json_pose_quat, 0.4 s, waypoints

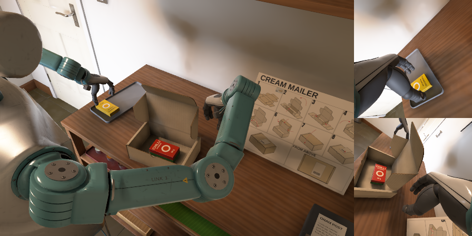R 576 -170 194, 0 0 -100, 27 96 0, 45, tips 15 17 124, 21 77 126, 4 77 125. L 427 321 116, -1 0 -100, -99 -17 1, 71, tips 15 -4 124, 21 -90 125, 4 -90 125. Base. Camera 21 -595 847, 49 55 -68, 72 -69 -3
{"right": {"position": [0.576, -0.170, 0.194], "rotation": [0.000, -0.137, -0.991, -0.001], "gripper": 0.045, "thumb": [0.015, 0.017, 0.124], "index": [0.021, 0.077, 0.126], "middle": [0.004, 0.077, 0.125]}, "left": {"position": [0.427, 0.321, 0.116], "rotation": [0.002, 0.764, -0.645, -0.001], "gripper": 0.071, "thumb": [0.015, -0.004, 0.124], "index": [0.021, -0.090, 0.125], "middle": [0.004, -0.090, 0.125]}, "base": [0.000, 0.000, 0.000]}

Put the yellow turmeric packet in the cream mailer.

{"right": {"position": [0.576, -0.170, 0.193], "gripper": 0.044, "thumb": [0.015, 0.016, 0.124], "index": [0.021, 0.076, 0.125], "middle": [0.004, 0.076, 0.125]}, "left": {"position": [0.451, 0.369, 0.112], "rotation": [-0.002, 0.752, -0.659, -0.001], "middle": [0.004, -0.089, 0.125]}}
